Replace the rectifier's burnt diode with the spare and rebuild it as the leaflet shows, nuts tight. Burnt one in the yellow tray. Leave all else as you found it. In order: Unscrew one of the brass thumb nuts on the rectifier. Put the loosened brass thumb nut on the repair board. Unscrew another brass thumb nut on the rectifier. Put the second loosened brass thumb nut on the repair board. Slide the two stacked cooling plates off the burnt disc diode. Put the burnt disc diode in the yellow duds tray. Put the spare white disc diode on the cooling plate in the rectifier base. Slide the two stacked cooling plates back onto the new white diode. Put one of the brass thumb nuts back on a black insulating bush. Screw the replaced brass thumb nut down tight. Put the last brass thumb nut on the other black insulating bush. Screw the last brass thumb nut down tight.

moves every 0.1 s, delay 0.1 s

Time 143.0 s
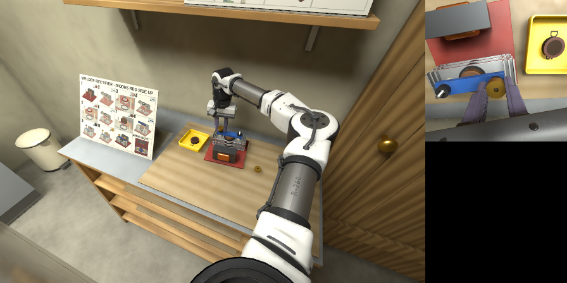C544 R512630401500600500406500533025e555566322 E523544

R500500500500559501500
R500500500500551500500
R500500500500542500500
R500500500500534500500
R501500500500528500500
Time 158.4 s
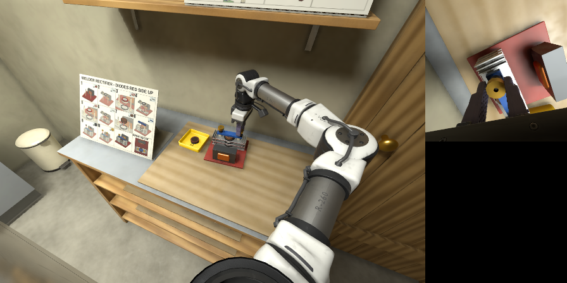C544 R532629395500600501442501419025e568568313 E523544

R500500500499564501500
R500500500499564501500
R500500500499564501500
R500500500499564501500
R500500500500564501500e500497500
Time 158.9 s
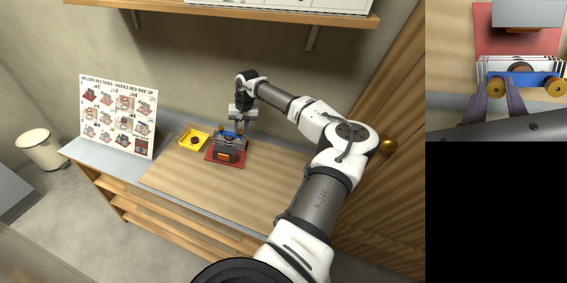C544 R532629395500600500402500517025e568565313 E523544

R500500500500564500500
R500500500500563500500
R500500500500563500500
R500500500500564500500
R500500500500563501500
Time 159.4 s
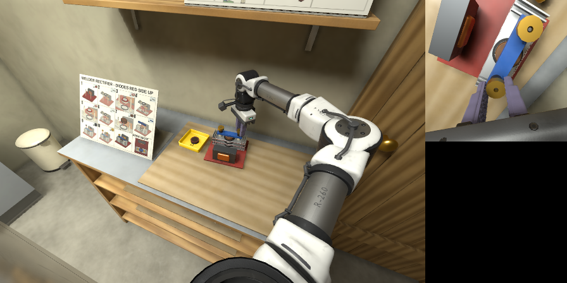C544 R532629395500600500472500596025e567563313 E523544

R500500500500555501500
R500500500499544501510
R500500500499526500509
R500500500500511500500
hold
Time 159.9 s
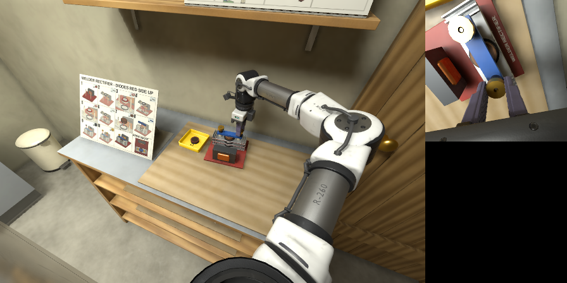C544 R532629395500600500554500584025e566560313 E523544

hold
hold
R500500500500497500500
R500500500500483500500
R500500500500467500500
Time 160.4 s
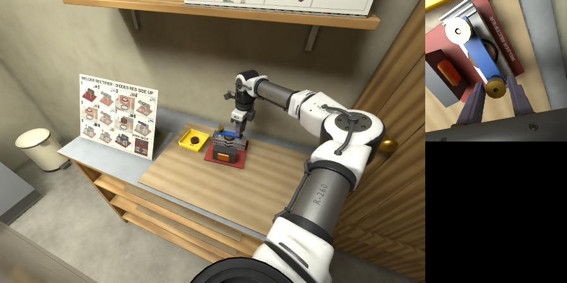C544 R532629395500600500554500584034e566559312 E523544

R500500500500452500500
R500500500500442500500
R500500500500438500500
R500500500500437500500
R501500500501436500500
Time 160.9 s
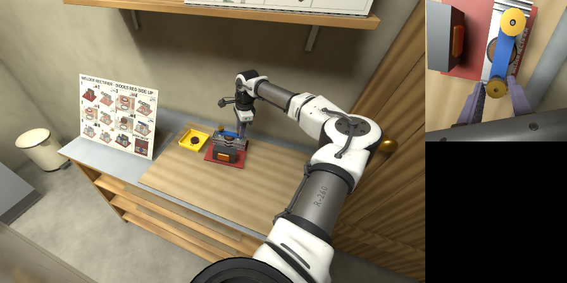C544 R532629395500600500475500597034e567562313 E523544

R500500500501436500500
R500500500501436500500
R500500500500436500500
R500500500500436500500
R500501500500437500500
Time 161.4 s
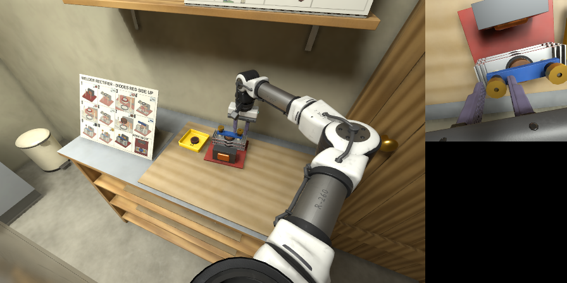C544 R533629395500600500402500520034e568566313 E523544

R500501500501437500500
R500500500501436500500
R500499500501436500500
R500500500500436500500
R500501500500436500500
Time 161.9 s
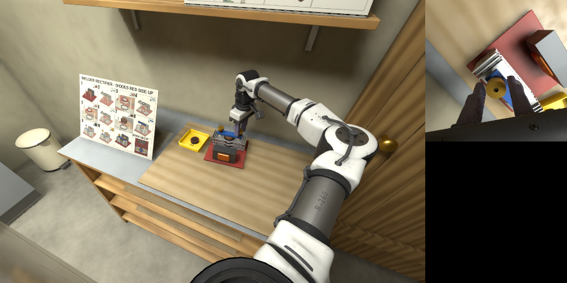C544 R532629395500600500439500421034e568568313 E523544

R500500500500436500500
R500500500501437500500
R500500500501437500500
R500500500500436500500
R500500500500436500500
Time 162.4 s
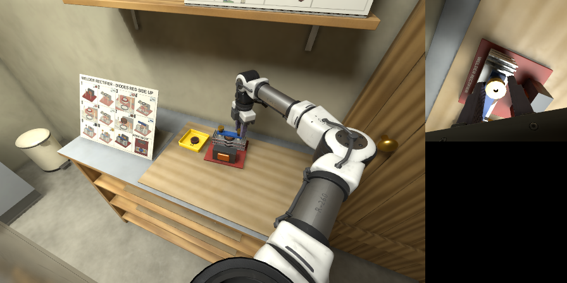C544 R533629395500600500544501410034e569570313 E523544

R500500500500436500500
R500500500500438500500
R500500500500445500500
R500500500501456500466
R500500500501474500500
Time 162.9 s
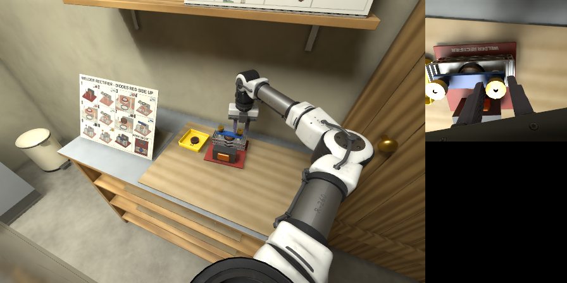C544 R532629395500600500600500497034e569572313 E523544

R500500500500490500500
hold
hold
hold
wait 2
R500500500500516500500
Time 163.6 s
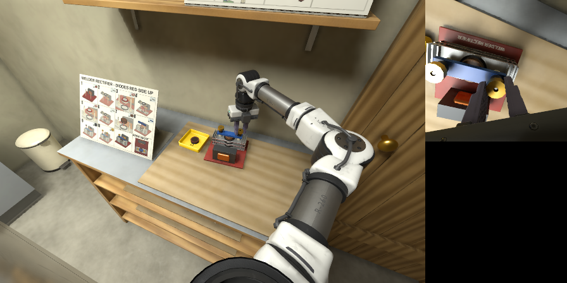C544 R532629395499600500598500520025e569572313 E523544

R500500500500533500500
R500500500499549500500
R500500500499558500500
R500500500499563500500
R500500500499564500500
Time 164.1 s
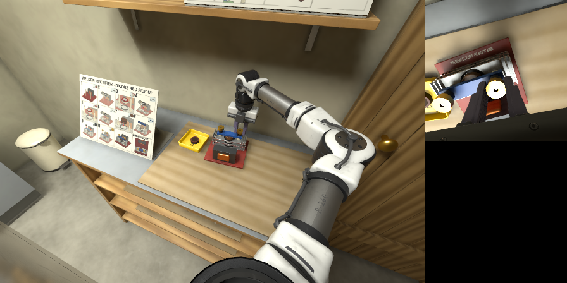C544 R532629395500600500587500450025e569571313 E523544

R500500500499564500500e499500501
R500500500499564500500
R500500500499564500500
R500500500499563500500
R500500500499563500500
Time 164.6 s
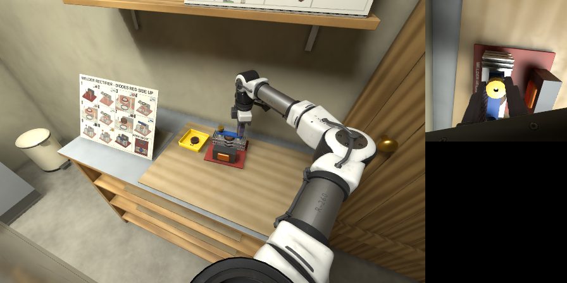C544 R532629395500600501493501400025e569570313 E523544

R500500500499564501500
R500500500499564501500
R500500500499564501500
R500500500499564501500
R500500500499564501500
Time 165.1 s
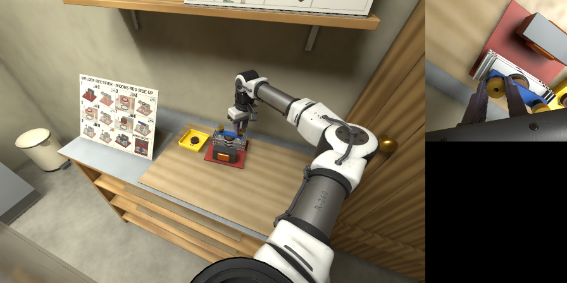C544 R532629395500600501407501462025e568568313 E523544

R500500500499564501500
R500500500499564501500
R500500500500564501500
R500500500500564501500e500498500
R500500500500563501500
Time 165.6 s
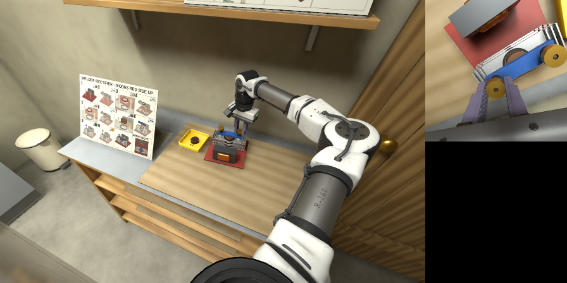C544 R532629395500600500426500567025e568565313 E523544

R500500500500563501500
R500500500500564501500
R500500500500563501500
R500500500500555500500
R500500500499544500510
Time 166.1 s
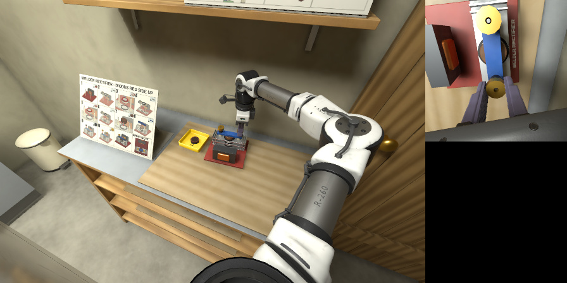C544 R532629395500600500526500597025e567562312 E523544

R500500500500526501509
R500500500500511500500
hold
hold
hold
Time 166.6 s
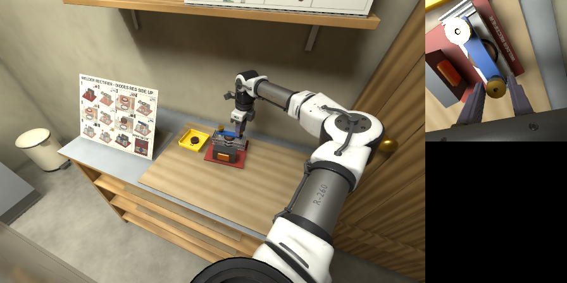C544 R532629395500600500556500583034e567560313 E523544

R500500500500497501500
R500500500500483500500
R500500500500467500500
R500500500500452500500
R500500500500443500500
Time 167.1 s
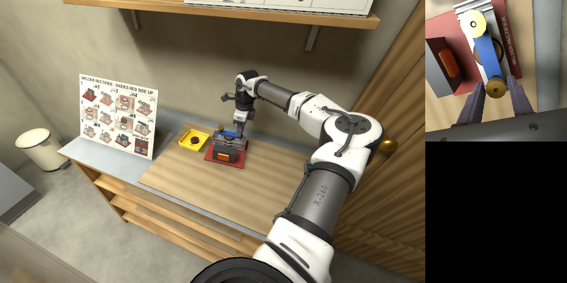C544 R532629395500600500528500596034e567561313 E523544

R500500500500437500500
R500500500501436500500
R500500500501436500500
R500500500500437500500
R500500500500436500500
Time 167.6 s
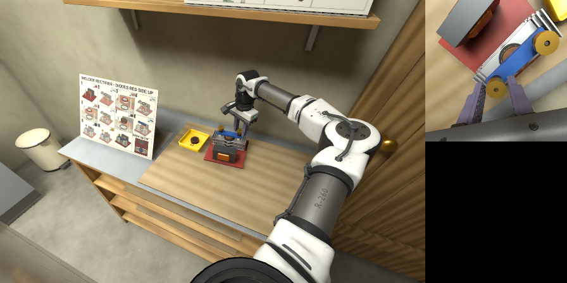C544 R532629395500600500427500569034e568564313 E523544

R500500500501436500500
R500500500501436500500
R500501500500437500500
R500501500500437500500
R500500500501436500500
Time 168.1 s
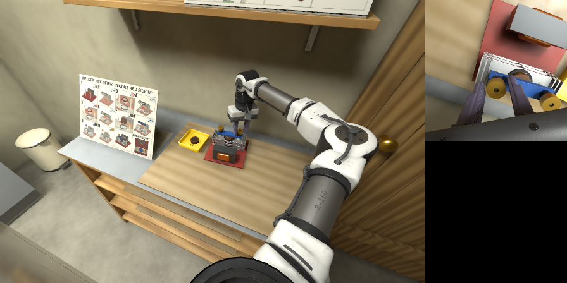C544 R532629395500600500406500465034e568567313 E523544

R500499500501436500500
R500500500500436500500
R500501500500436500500
R500500500500436500500
R500500500501437500500
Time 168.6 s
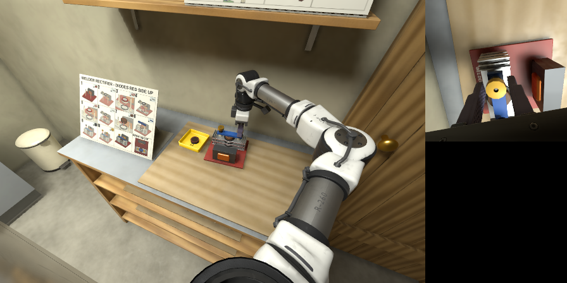C544 R532629395500600500491500400034e568570313 E523544

R500500500501437500500
R500500500500436500500
R500500500500436500500
R500500500500436500500
R500500500500438500500
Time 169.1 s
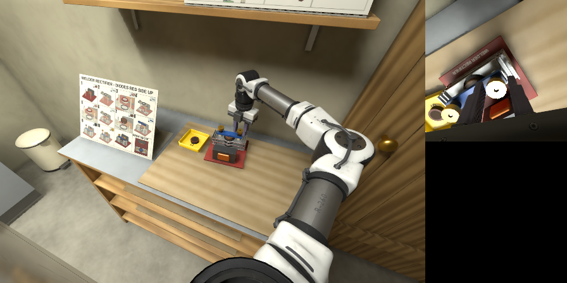C544 R532629395500600500585500448034e569571313 E523544

R500500500500445500500
R500500500500456500466
R500500500500474500500
hold
R500500500500498500500
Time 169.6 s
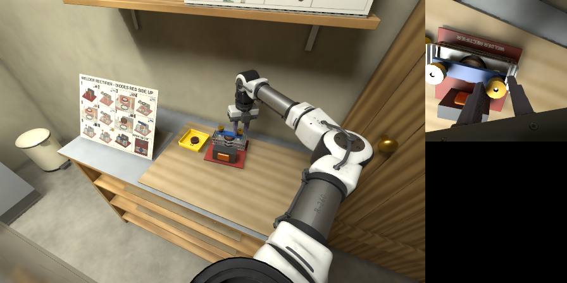C544 R532629395500600500598500520034e569572313 E523544

hold
hold
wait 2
R500500500500516500500
R500500500500534500500
R500500500500550500500
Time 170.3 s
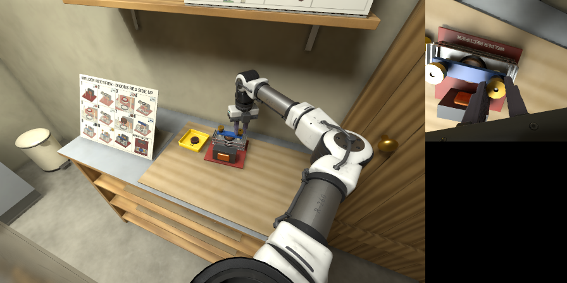C544 R532629395500600500599500513025e569572313 E523544

R500500500500558500500
R500500500500563500500
R500500500500564500500
R500500500499564500500e499500501
R500500500499563500500
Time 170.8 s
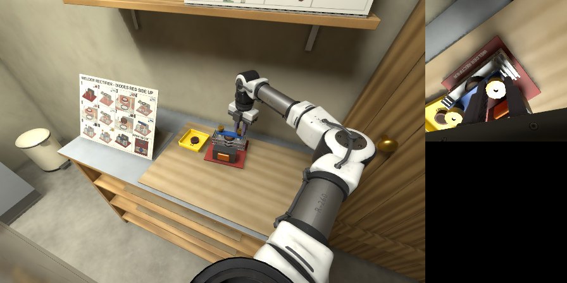C544 R532629395500600500565500424025e569570313 E523544

R500500500499563500500
R500500500499564500500
R500500500499564500500
R500500500499564500500
R500500500499564501500
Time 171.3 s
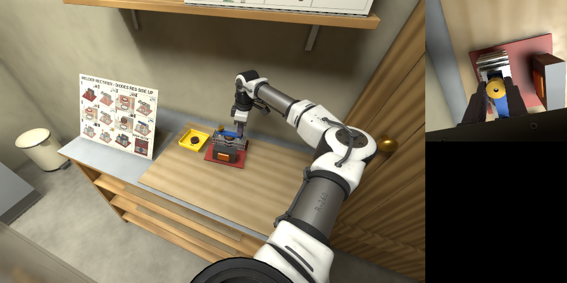C544 R532629395500600501461501408025e569569313 E523544

R500500500499564501500
R500500500499564501500
R500500500499564501500
R500500500499564501500
R500500500499563501500e499498501
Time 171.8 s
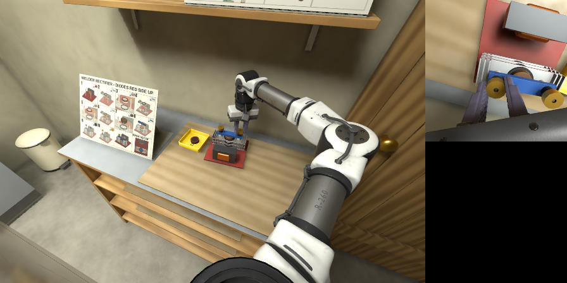C544 R532629395500600500400500495025e568566313 E523544

R500500500499563501500
R500500500500564501500
R500500500500564500500
R500500500500564500500
R500500500500564500500
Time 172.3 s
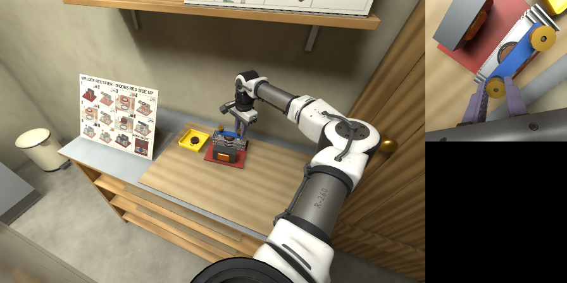C544 R532629395500600500452500588025e568564313 E523544

R500500500500562501500
R500500500500555501500
R500500500499545500510
R500500500499527500509
hold
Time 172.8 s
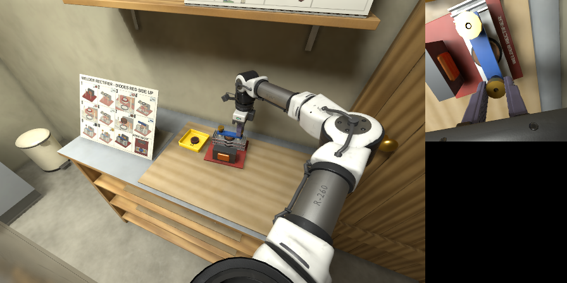C544 R532630395500600500547500588025e567561313 E523544

hold
R500500500500497501500
R500500500500484501500
R500500500500467500500
R500500500501451500500
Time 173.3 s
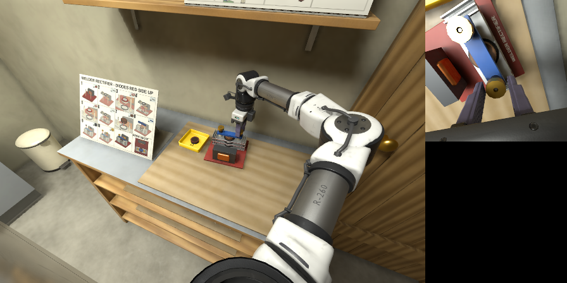C544 R532629395499600500548500588034e567561313 E523544

R500500500501442500500
R500500500500438500500
R500500500500437499500
R500500500501436500500
R500500500501436500500
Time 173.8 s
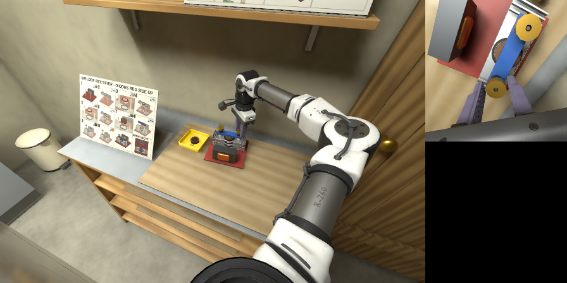C544 R532629395500600500454500589034e567564313 E523544

R501500500501436500500
R500500500500436500500
R500500500500436500500
R500501500500437500500
R500500500501437500500
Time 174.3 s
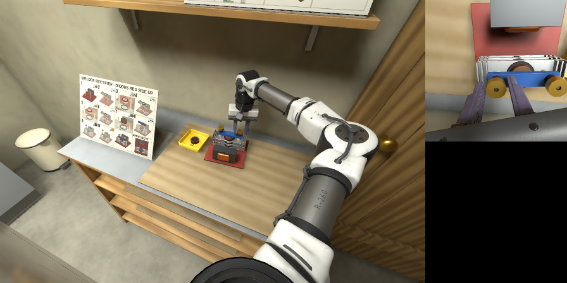C544 R532629395500600500400500497034e568567313 E523544

R500500500501436500500
R500500500501436500500
R500501500500436500500
R500500500500436500500
R500500500500436500500
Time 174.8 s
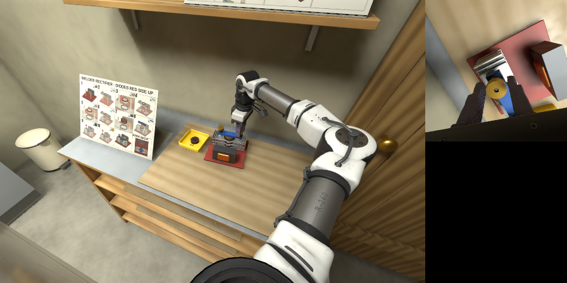C544 R533630395500600500458500409034e569569313 E523544

R500500500500437500500
R500500500501437500500
R500500500501436500500
R500500500500436500500
R499500500500436500500
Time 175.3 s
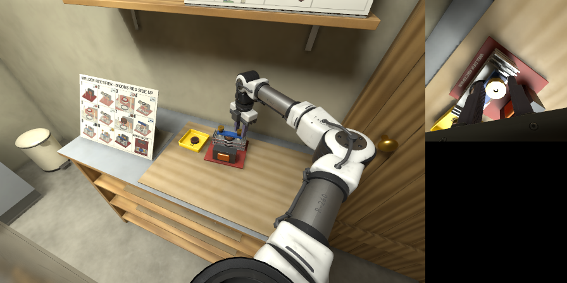C544 R533629395500600500563500423034e569571313 E523544

R499500500500438500500
R500500500500445500500
R500500500500456500466
R500500500500474500500
hold
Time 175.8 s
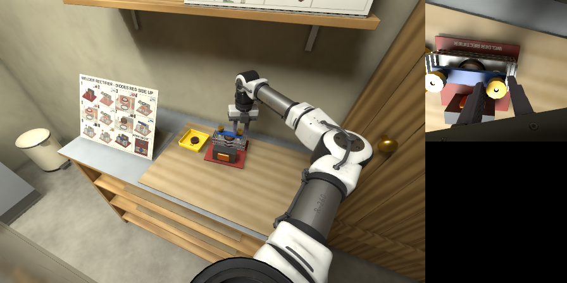C544 R532629395500600500599500511034e569572313 E523544

R501500500500498500500
hold
hold
hold
hold
R500500500500514500500
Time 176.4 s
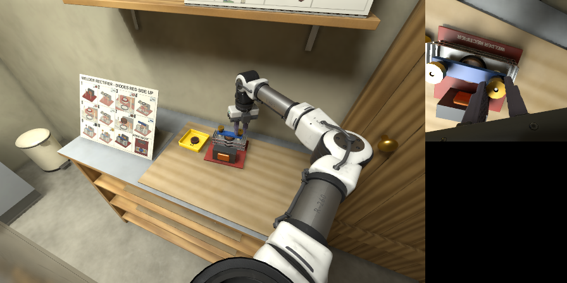C544 R532629395500600500598500520025e569572313 E523544

R500500500500530500500
R500500500500545500500
R500500500500553500500
R500500500500558500500
R500500500500559500500e501501499
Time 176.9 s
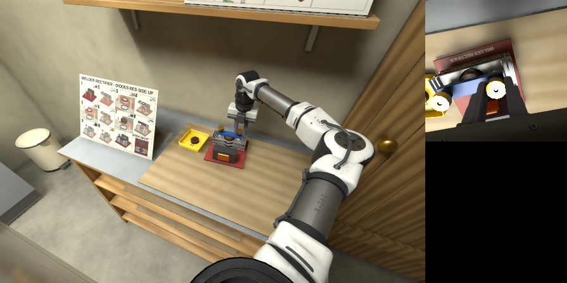C544 R532630395500600500590500456025e569571313 E523544

R500500500499560500500
R500500500499560500500
R500500500499560500500
R500500500499559500500
R500500500499559500500
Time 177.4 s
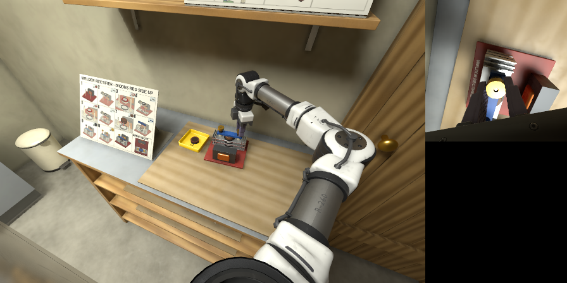C544 R532630395500600500507500400025e569571313 E523544

R500500500499560500500
R500500500499560500500
R500500500499560501500
R500500500499559501500
R500500500499559501500
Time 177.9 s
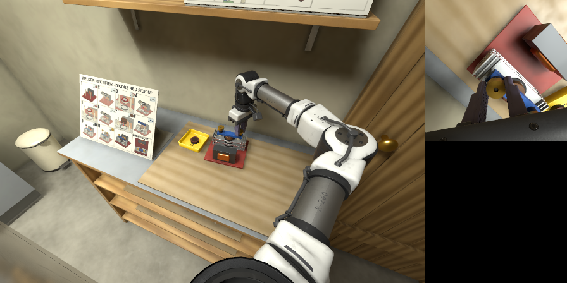C544 R532630395500600501417501444025e569569313 E523544

R500500500499560501500
R500500500499560501500
R500500500499560501500
R500500500500560501500e500498500
R500500500500560500500
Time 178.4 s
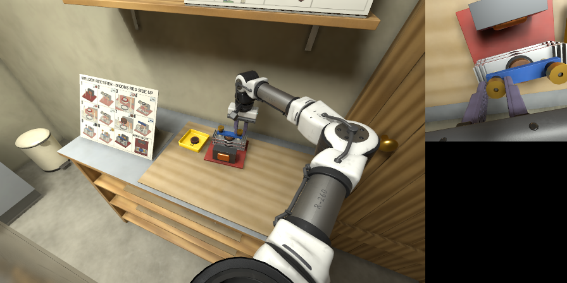C544 R532630395500600500409500542025e568566313 E523544

R500500500500559500500
R500500500500551501500
R500500500500542501500
R501500500499535500500
R500500500499528500500
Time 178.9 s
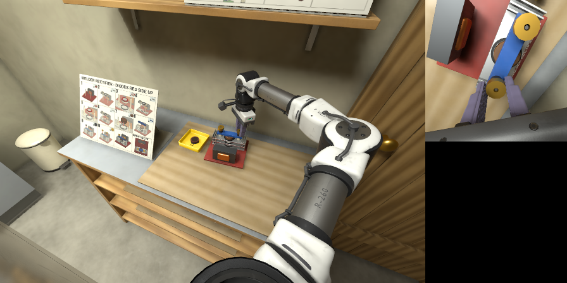C544 R532630395500600500473500596028e568564312 E523544

R500500500500517500500
hold
R500500500500502500500
hold
R500500500500501500511
hold
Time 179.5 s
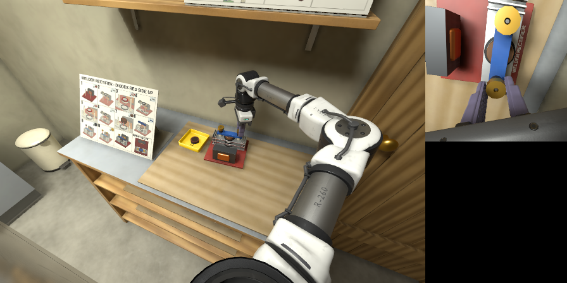C544 R532630395500600500493500600027e567563313 E523544

hold
hold
hold
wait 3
R500488500
R500476498500500500540
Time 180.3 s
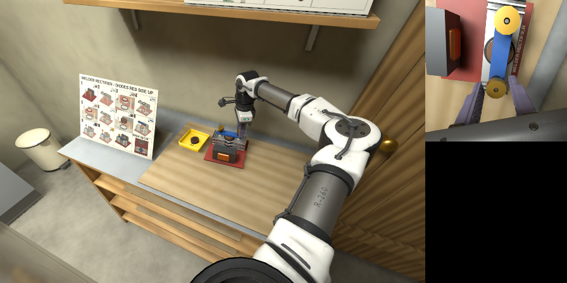C544 R532630395500600500493500600038e567563313 E523544

R498465488500500500540
R496461477500500500540
R495462467500500500540
R495467461499500500530
R495475464e515485476
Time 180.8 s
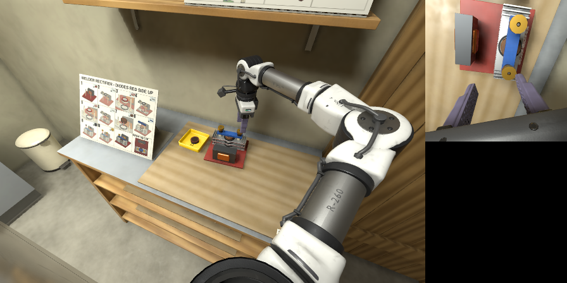C544 R531613387500600501493499600065e571553306 E523544

R495483472
R497492484
R499497494
hold
hold
